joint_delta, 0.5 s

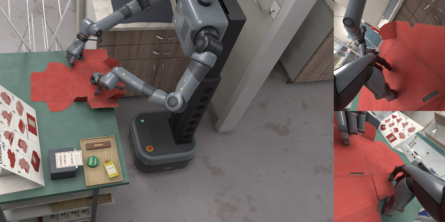R joints 24 36 -38 80 57 -38 -19, 620 -173 3, 10 8 -99, 74 67 13, 29, tips 16 15 108, 27 77 109, 6 44 75, -13 40 67. L joints 29 37 -54 95 64 -43 -54, 535 33 21, 31 -6 -95, 3 100 -6, 40, tips 14 -7 124, 27 -84 126, 6 -44 74, -13 -40 66. Torso joints 800. Base. Camera 782 1264 1580, -31 -52 -79, -95 25 20

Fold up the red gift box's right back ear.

R510509506549475457549498t504502500i501500500m500500499r500500499 L500492493477502503491509t503505500i501494500m500500500r500500499 T499
